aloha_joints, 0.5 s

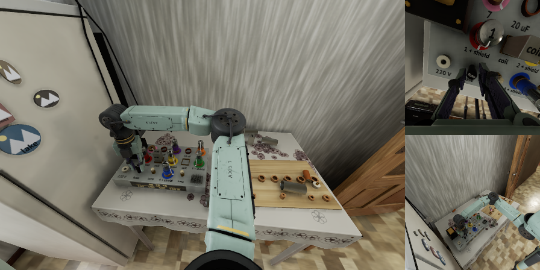R joints -6 105 -88 100 -75 89 75, 500 429 95, 0 0 -100, 52 -86 0, 27. Torso joints 574. Base. Head 20 38. Camera 237 30 566, 74 27 -62, 34 -94 0
[-0.110, 1.827, -1.534, 1.738, -1.308, 1.561, 1.308, 0.23, 0.574, 0.000, 0.000, 0.000, 0.350, 0.663]

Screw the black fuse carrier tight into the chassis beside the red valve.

[-0.116, 1.746, -1.464, 1.737, -1.378, 1.644, 0.208, 0.23, 0.573, 0.000, 0.000, 0.000, 0.351, 0.663]
